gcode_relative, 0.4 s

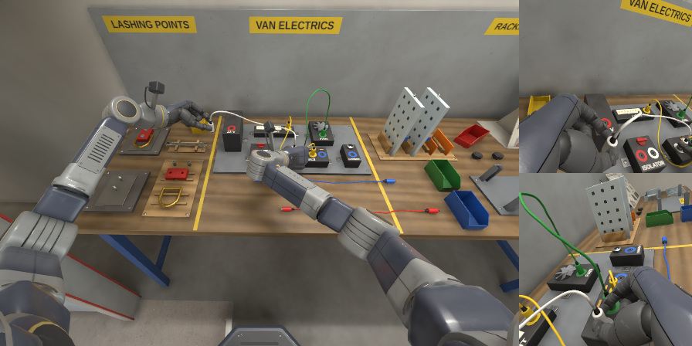R 693 -123 76, 81 -4 -59, -1 -100 6, 3, tips 16 34 124, 16 59 126, 7 45 63, -10 43 56, -22 42 51. L 677 158 197, 3 -77 -64, -100 1 -5, 4, tips 15 -33 124, 16 -60 125, 7 -44 64, -10 -42 57, -22 -41 51. Base. Head 0 49. Camera 112 1 613, 66 0 -75, 0 -100 0

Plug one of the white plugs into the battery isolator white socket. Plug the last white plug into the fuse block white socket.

T1 G91 G1 X-0.5 Y0.8 Z-6.9 A-1.6 B-0.5 C0.1 S0.0
T1 M100 (thumb) 0.5 2.8 -1.5
T1 M100 (index) 1.1 -3.1 -1.6
T2 G91 G1 X0.0 Y0.0 Z0.0 A0.0 B0.0 C0.0 S0.0
